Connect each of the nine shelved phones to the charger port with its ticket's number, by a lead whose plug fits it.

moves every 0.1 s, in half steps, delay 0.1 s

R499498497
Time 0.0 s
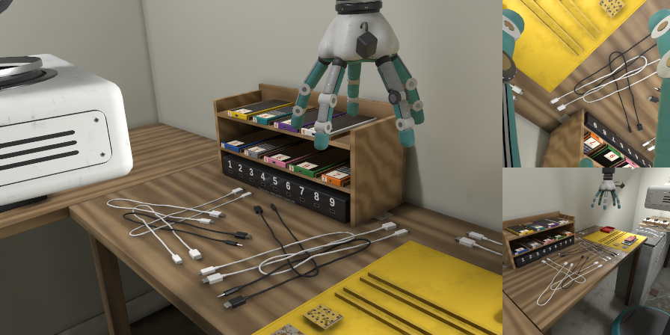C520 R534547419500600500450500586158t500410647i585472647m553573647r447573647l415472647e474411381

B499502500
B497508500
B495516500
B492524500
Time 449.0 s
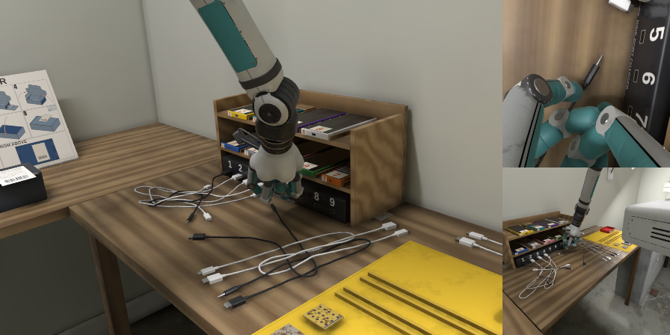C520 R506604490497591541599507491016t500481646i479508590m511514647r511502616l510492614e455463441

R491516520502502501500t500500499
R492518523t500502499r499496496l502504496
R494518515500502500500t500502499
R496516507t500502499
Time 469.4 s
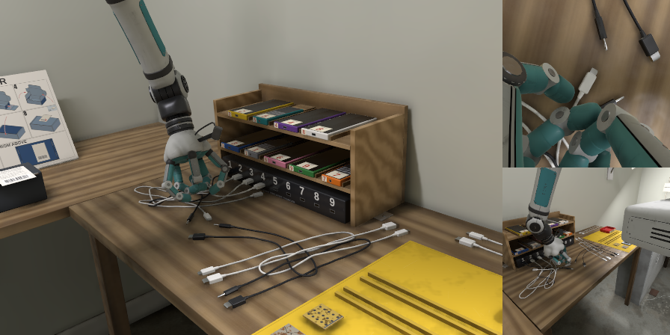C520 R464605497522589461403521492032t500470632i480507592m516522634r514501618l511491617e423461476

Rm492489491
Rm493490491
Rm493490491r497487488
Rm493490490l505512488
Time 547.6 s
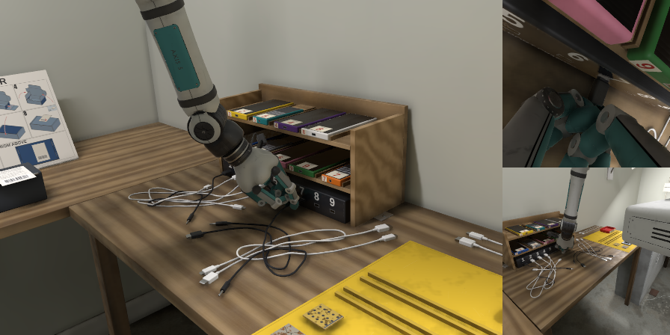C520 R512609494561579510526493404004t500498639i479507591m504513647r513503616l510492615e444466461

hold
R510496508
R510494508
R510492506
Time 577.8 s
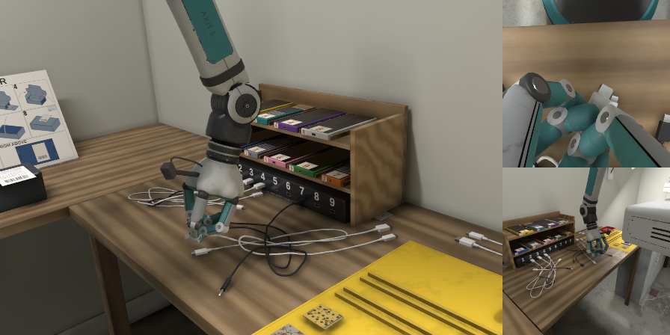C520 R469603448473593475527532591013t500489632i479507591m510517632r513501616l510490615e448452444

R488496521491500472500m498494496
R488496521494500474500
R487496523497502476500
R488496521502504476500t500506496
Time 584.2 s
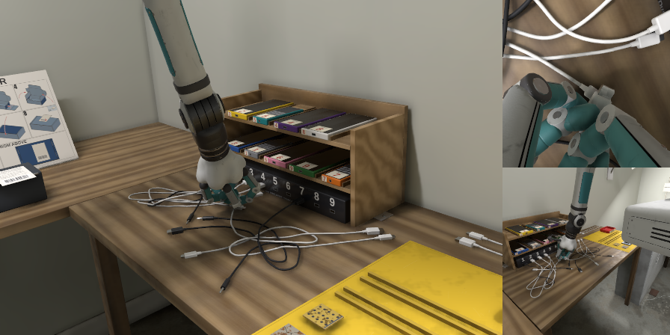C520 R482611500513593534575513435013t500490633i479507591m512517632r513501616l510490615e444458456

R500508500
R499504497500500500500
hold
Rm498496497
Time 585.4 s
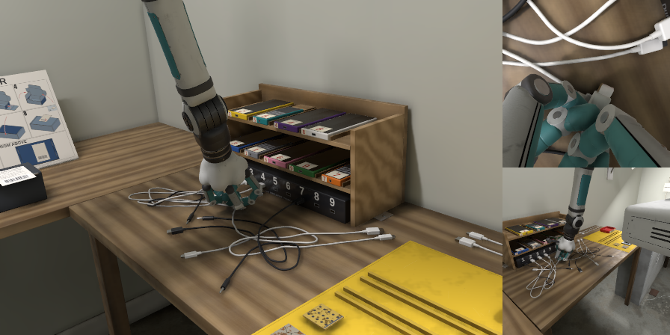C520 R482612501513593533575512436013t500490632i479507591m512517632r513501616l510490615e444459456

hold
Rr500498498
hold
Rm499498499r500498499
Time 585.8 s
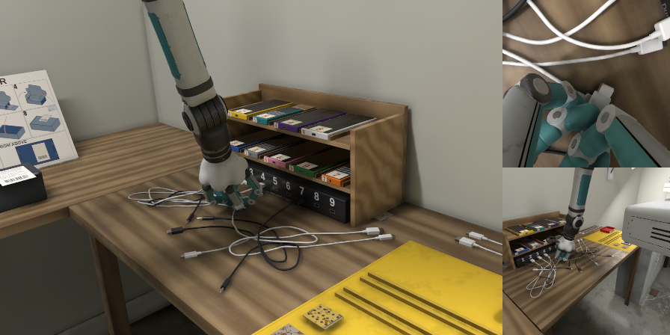C520 R482612501513593533575512436013t500490632i480507591m512517632r513502617l510490616e444459456

hold
hold
Rt500499501m500501500
Rm501501500
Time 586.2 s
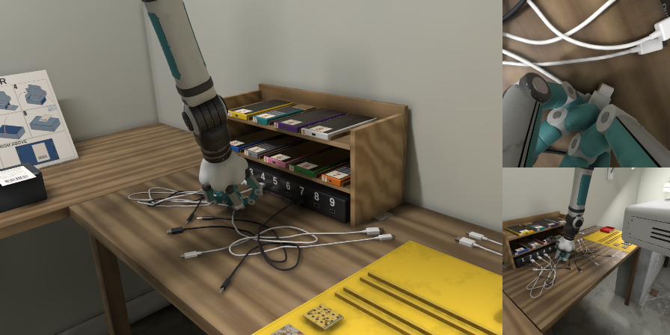C520 R482612501513593533575512436014t500490632i480507591m512517632r514502617l510490616e444459456

Rt500499500m501501501
Rt500499500i500499502m501501501
Rt500499500m501501501
Rt500499500m501501501l501502499
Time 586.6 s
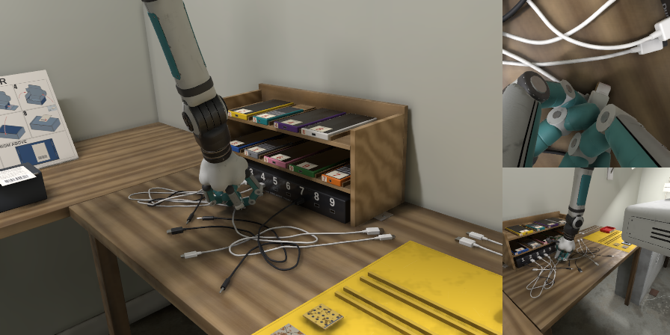C520 R482612501513593533575512436016t500488634i479507592m513518633r514502617l510489616e444459456

Rt500499500
hold
Rt500499500
Rt500499500
hold
Rt500499500
R498498495t500487504m503503506r497486486l506513486
R498492495t500480505r497485484l506514484
R498484495t500480504m503503505r497485483l506514484
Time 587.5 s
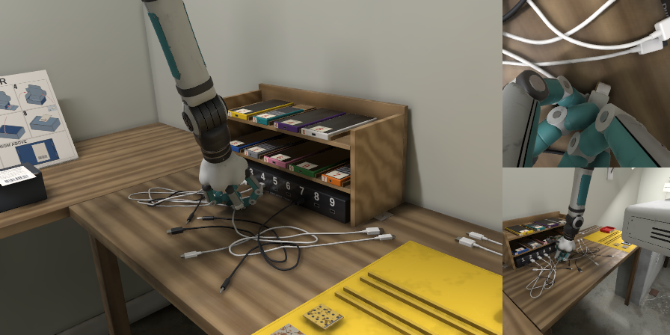C520 R482612500513593533575512436023t500479636i479507591m515520636r513501616l511490615e444458456

R496476491504500497500t500486502i501500502m503504505l506514484
R493476484507500495500m503505505r497485483l506514484
R490482476511498492500m503505505
R490488474515498490500m503505505
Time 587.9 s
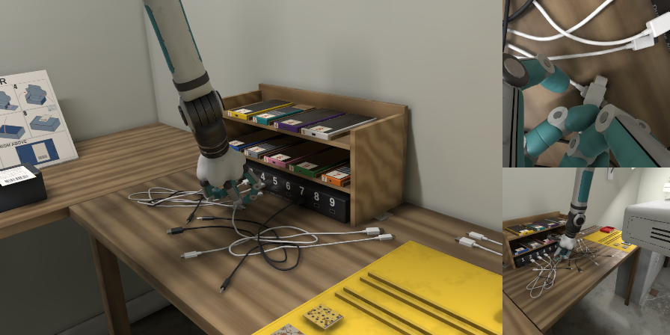C520 R481608499515592535576512436038t500462639i479507591m518525642r513501616l511490615e443455454

R492490473516498488500
R493494476515498490500
R494496478511498492500
R496496486
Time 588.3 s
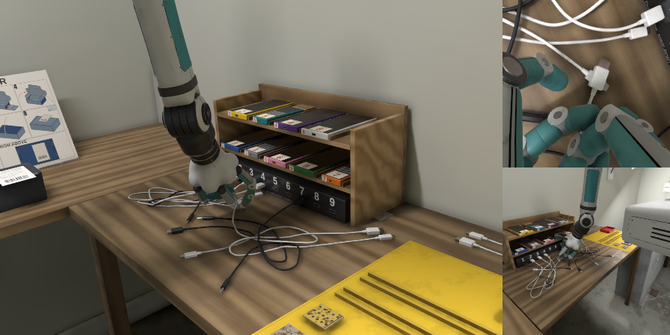C520 R480606493522586547578514439043t500461639i479507591m521530647r513501616l511490615e446454450

R500496496501500498500
Rt500499501
hold
Rt500494502m493490500
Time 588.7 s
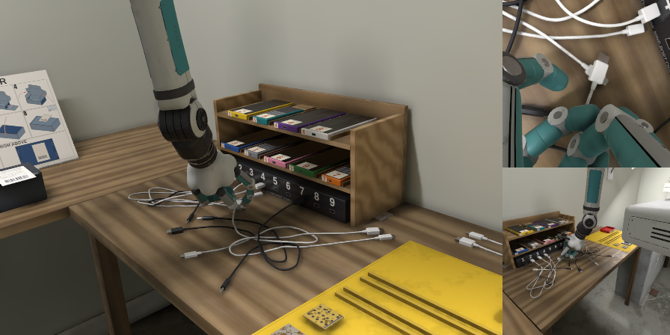C520 R480606493523585547578513439043t500461640i479507591m521530647r513501616l511490615e446453450

Rt500516499m493491501
Rt500523499m493490500
Rt500521499m495493499
Rt500509501
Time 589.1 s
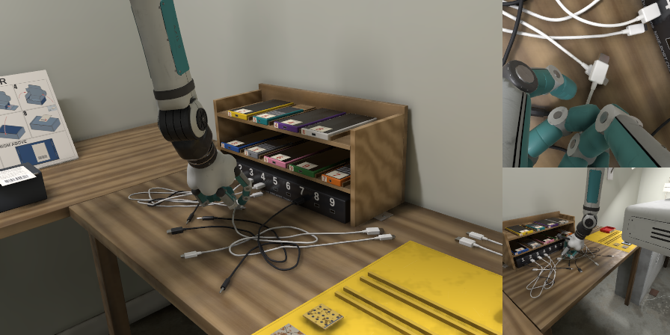C520 R480606493523585547578513439025t500477640i479507591m515520648r513501616l511490615e446453450

Rt500502502m498497499
Rt500499503
Rt500498503
hold
Rt500498502
Rt500498502
Rt500498502
hold
R498500499501500498500t500501499r499495496l502504496
R503504504504498497500t500500499
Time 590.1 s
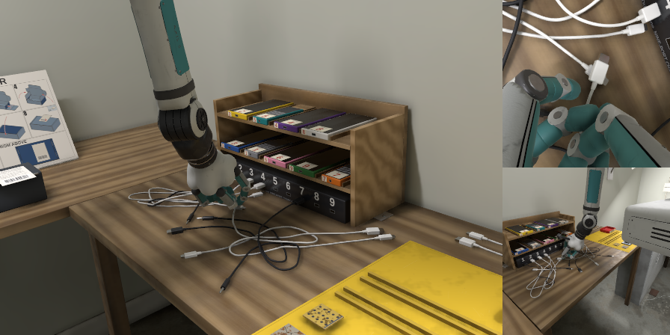C520 R480606493523585547578513439022t500477646i479507591m512517647r513501616l511490615e446453450

R507508508505494496500t500500499
R511510513505492496500t500501499r499496496l502504496
R511512513505492496500
R507514508t500502499
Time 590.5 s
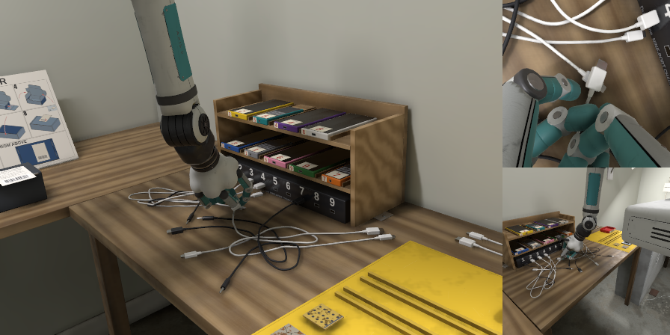C520 R481608495523583551581513443021t500478644i479507591m512517647r513501616l510490615e448458450

R503512504t500502499
R499510502501500498500
R500504500t500501499
hold
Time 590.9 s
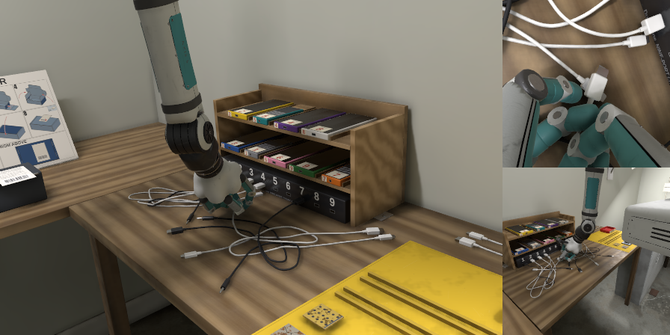C520 R482611497523582552582512444020t500480643i479507591m512517647r513501616l510490615e448460451

R499500497
hold
hold
Rt500502502m499498500
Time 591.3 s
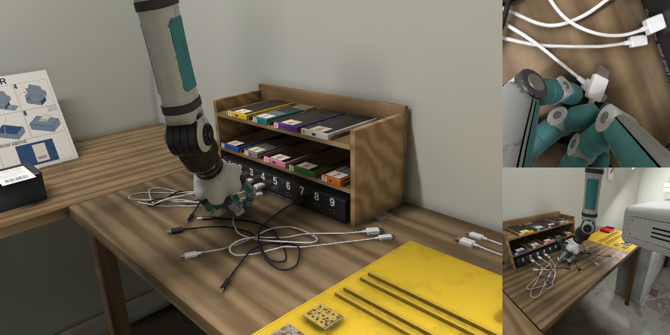C520 R482611497524582552582512444019t500481643i479507591m512517647r513501616l510490615e448460451

hold
Rm499498500
Rt500502501m498498500
Rt500502501
Rt500502501m498498500
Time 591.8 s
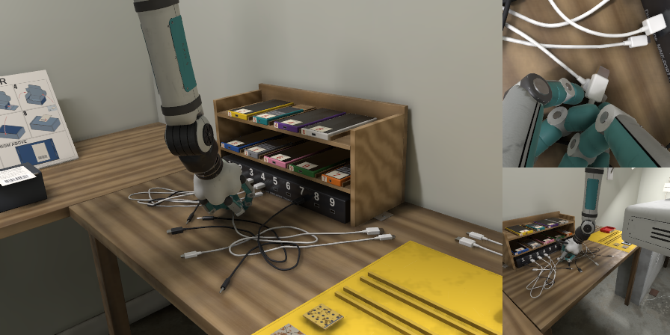C520 R482611497524582552582512444016t500483645i479507591m511514647r513501616l510490615e448460451

Rt500502501
Rt500502501m499498500
Rt500503500m499498500
Rt500504499m499498500
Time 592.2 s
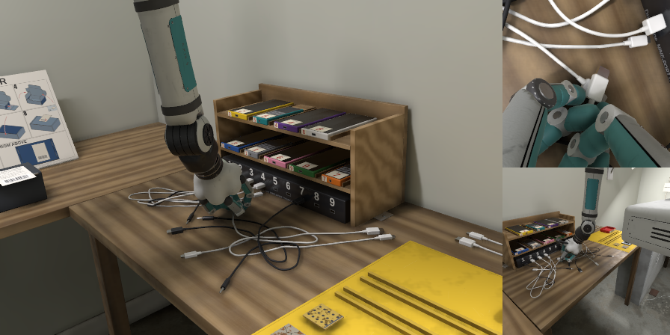C520 R482611497524582552582512444013t500485646i479507591m509513647r513501616l510490615e448460451

Rt500505498m499498500
Rt500506498m498498500
Rt500506498
Rt500506498m498498500
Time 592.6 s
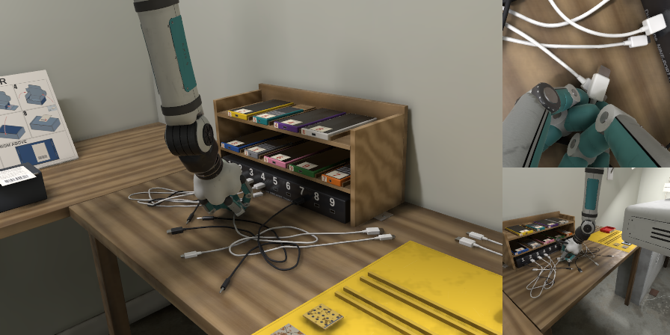C520 R482611497524582552582512444007t500491645i479507591m508511647r513501616l510490615e448460451

Rm499498500
Rt500506497m499497499l502504496
Rt500508496m498496499
R500496500
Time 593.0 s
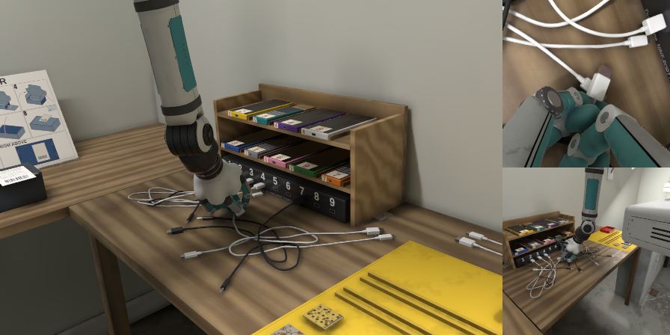C520 R482611497524582552582512444005t500493645i479507591m507510648r513502616l510491615e448460451

R500494500l502504496
R499488497
R497484496r499495496
R499488497
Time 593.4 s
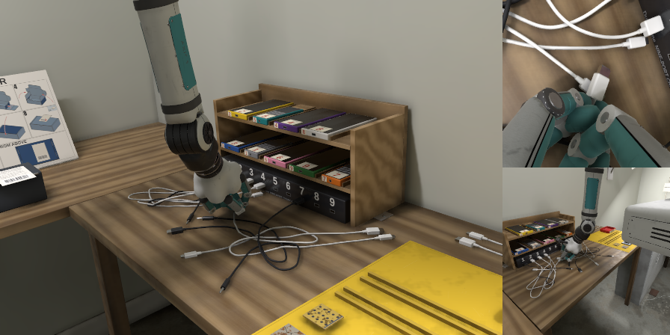C520 R482610497524582552582512444005t500494645i479507591m507510648r512502617l510491615e448459451

hold
hold
R505498498499506497500
R512498500500514496500
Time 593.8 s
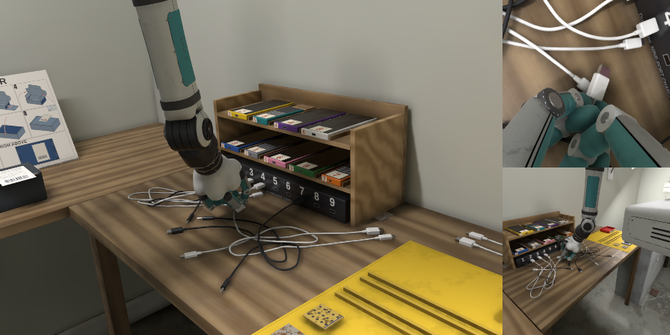C520 R482609497524582552582512444005t500494645i479507591m507510648r512502617l510491615e448458451

R518498501498522495500
R522496501498528492500
R524496502497530489500
R526498503496532491500
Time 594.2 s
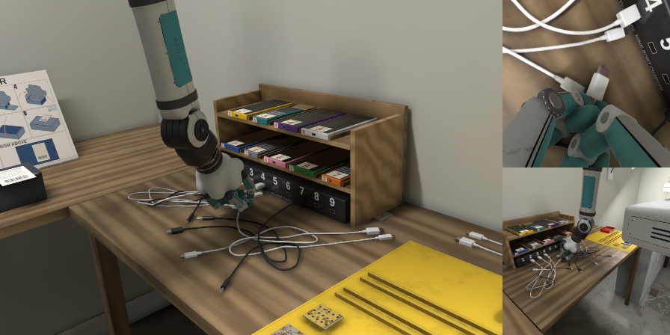C520 R487609497537581545571507430005t500494645i479507591m507510648r512502617l510491615e445459455

R526498503496532491500
R526496503496530491500
R527496501495530493500
R529498502495532493500
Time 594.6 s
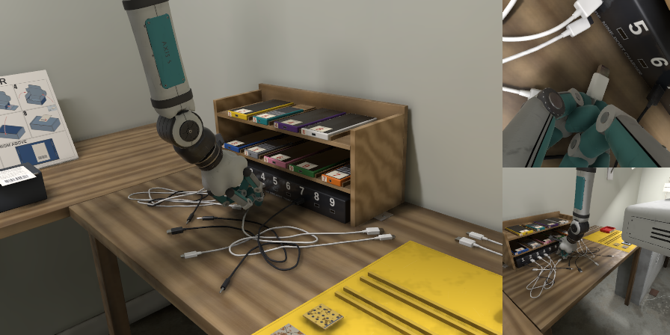C520 R493609498550580534555501417005t500494645i479507591m507510648r512502617l510491615e442460460

R528500504495532493500
R528500504495530493500
R523500504495526493500
R517502503496518495500
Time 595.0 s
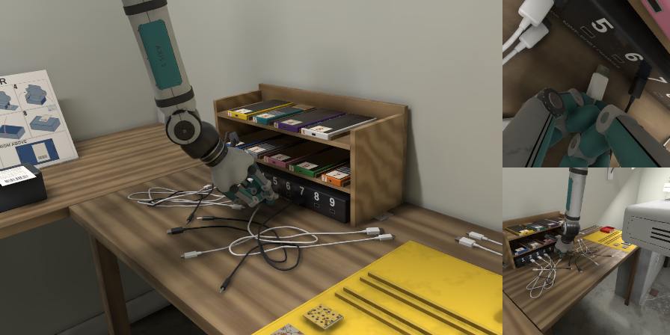C520 R499609499560578518535496406005t500494645i479507591m507510648r512502617l510491615e439463465

R507500499498510499500
R502498497
hold
hold
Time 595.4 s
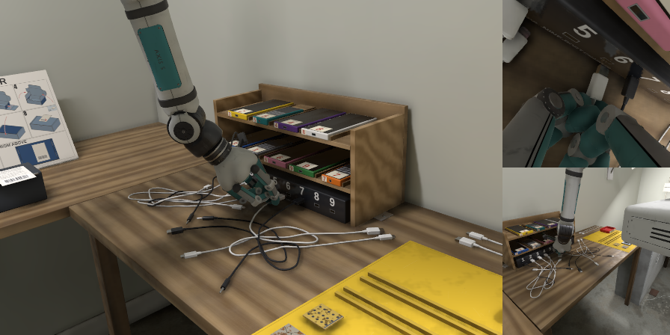C520 R502609499562577511526493404004t500494645i479507591m507510648r512502617l510491615e438465467

R501498498498500499500
hold
R500498500499500497500
R502498501497500496500
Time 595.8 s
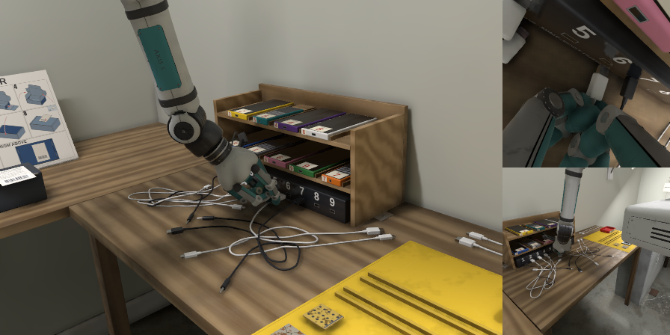C520 R502609499563577511526492404004t500494645i479507591m507510648r512502617l510491615e438465467

R502498501
R503498499498500499500
R503498499
R503498499499500497500
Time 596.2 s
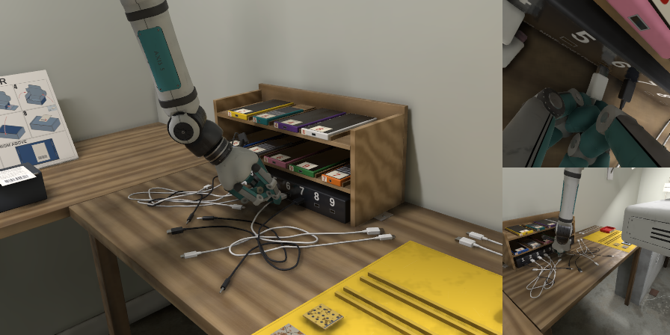C520 R503609500564576509526490404004t500494645i479507591m507510648r512502617l510491615e438466468

hold
R502498501
R503498502500500500500
R504498500t500502498
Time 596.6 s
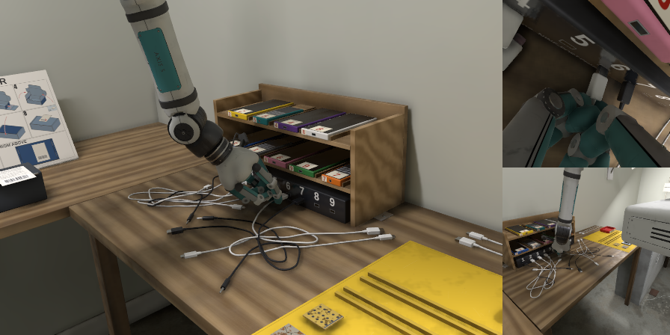C520 R503609501565576509526489404004t500494645i479507591m507510648r512502617l510491615e438467468

R504498500r499495496l502504496
R503498502
R505498503497500498500t500504497
R505498503496500495500t500506496
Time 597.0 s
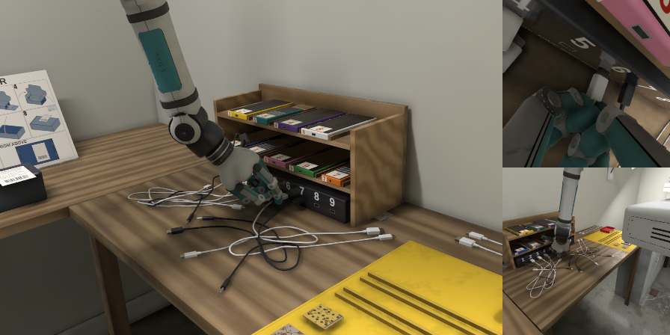C520 R504610501565576509526489404004t500494644i479507591m506510648r512502617l510491615e438467468

R504496505496500495500t500507496
R506494506496500495500
R507494504496500495500
R508494502496500495500
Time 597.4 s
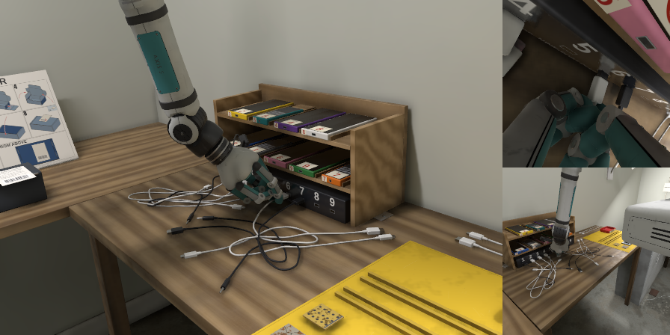C520 R504609501567574505525484405003t500496642i479507591m505512648r512503617l510491616e437468469

R508496502t500496501r499495496
R507498504
hold
Rt500497501
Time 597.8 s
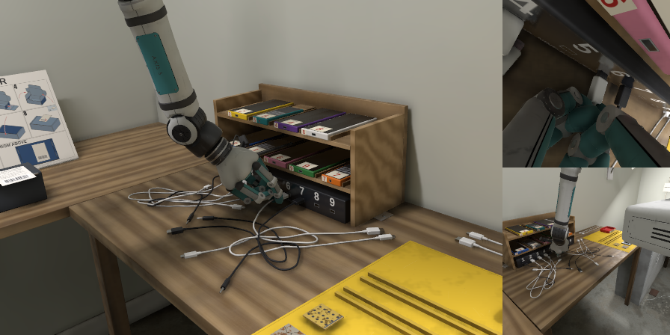C520 R504610501568573504525482405003t500495642i479507591m505511648r512503617l510491615e436469470

hold
Rt500499500
hold
R505496503497500496500
R502496501496500495500
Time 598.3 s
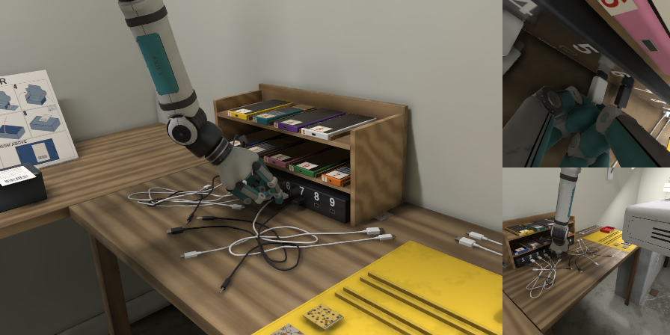C520 R504610501568573504525482405003t500495641i479507591m504511648r512503617l510491615e436469470

R502496501495498493500
R503496499495498493500t500505497
R504496500494500494500t500508496
R504498500494500494500
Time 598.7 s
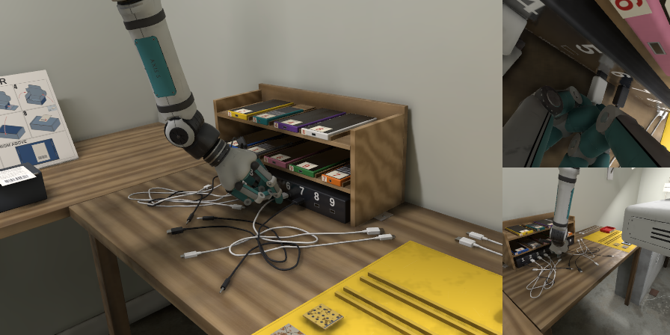C520 R504609501571571501525477406003t500495641i479507591m504511648r512503617l510491615e436470472

R503500502t500508495
R503500502
R504498505
R504496505
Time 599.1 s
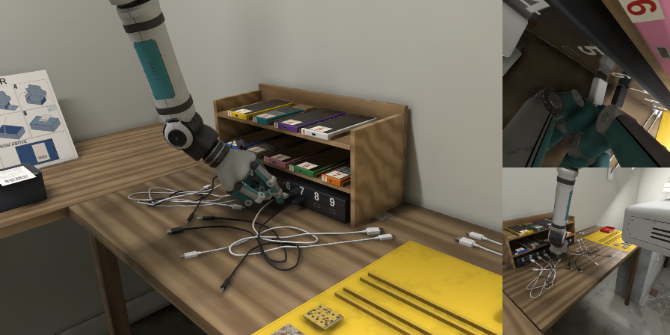C520 R505610501572569499524474406002t500498640i479507591m504512648r512503617l510492615e435472473

hold
hold
R506496501
hold
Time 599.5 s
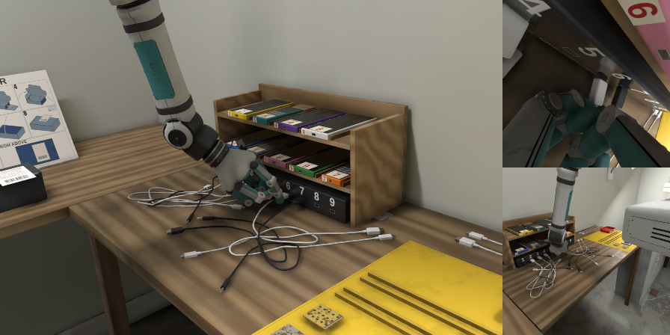C520 R504610502572569499524474406002t500498639i479507591m504513648r512503617l510492615e435472473

hold
hold
R503496504t500500499r499493494l503506494
R503496506498500499500t500499500
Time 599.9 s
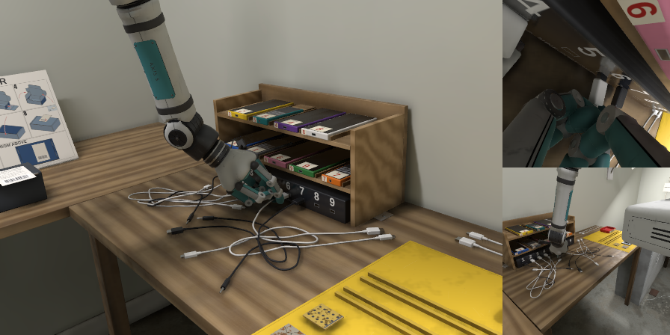C520 R505610502572569499524474407002t500499639i479507591m504513648r512503617l510492615e435472473

R503498506t500498500
R503500506499500497500t500499500
R506502506t500501499
R507502504499498497500t500503498
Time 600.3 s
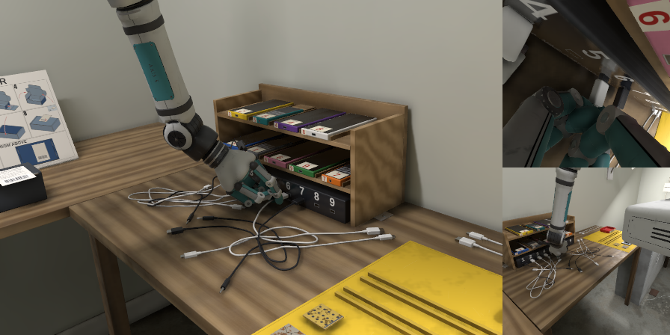C520 R504611502573568498523472407002t500497638i479507591m503512648r512503616l510492615e434474474

R507498504
R506498506t500503500
R506496506t500505498
Rt500506497
R506494506501500498500t500507496
